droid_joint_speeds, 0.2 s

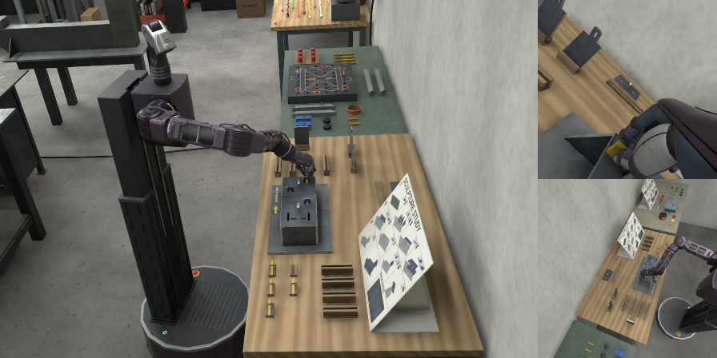R joints 89 14 -118 97 34 -56 98, 532 61 123, 10 5 -99, 96 26 11, 0, tips 13 33 104, 20 45 106, 5 45 105, -8 34 51, -17 32 46. Torso joints 772. Base. Camera 882 -1595 1246, -24 80 -56, 97 24 -7

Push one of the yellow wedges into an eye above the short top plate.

[-0.01, 0.00, 0.00, 0.01, -0.01, -0.01, 0.01, 1.00, -0.025, -0.163, 0.099, 0.023, 0.098, 0.046, 0.007, 0.082, 0.050, 0.000, 0.000, 0.000, -0.007, 0.001, 0.000, 0.000, 0.000, 0.000, 0.00]
